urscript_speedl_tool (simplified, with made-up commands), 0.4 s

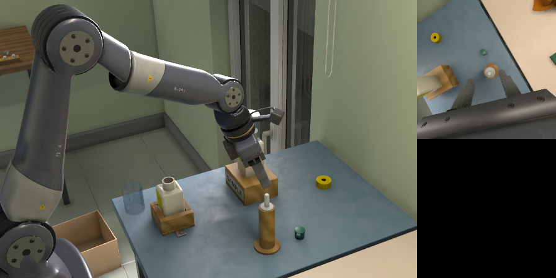R 77 696 1006, 35 94 6, 16 0 -99, 52. Base. Camera 902, -3 51 86, 100 6 0

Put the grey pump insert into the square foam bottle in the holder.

speedl(in_tool([-0.015, 0.009, 0.105, 0.01, 0.00, -0.02]), a=5)
rq_move(191)
set_base([0.000, 0.000, 0.000])
